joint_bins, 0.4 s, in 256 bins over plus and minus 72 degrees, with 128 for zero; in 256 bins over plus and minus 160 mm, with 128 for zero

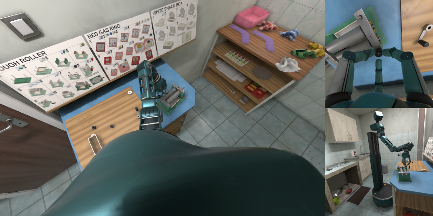R joints 11 38 68 -42 -113 -87, 538 -158 133, 0 0 -100, 48 88 0, 22, tips 0 -19 151, 16 9 151, -18 10 151. Torso joints 756. Base. Camera 92 -22 812, 45 -16 -88, -34 -94 0

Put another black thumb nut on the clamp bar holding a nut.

126 112 160 124 128 105 52 128 124 129 132 130 130 127 129 130 128 128 128 128
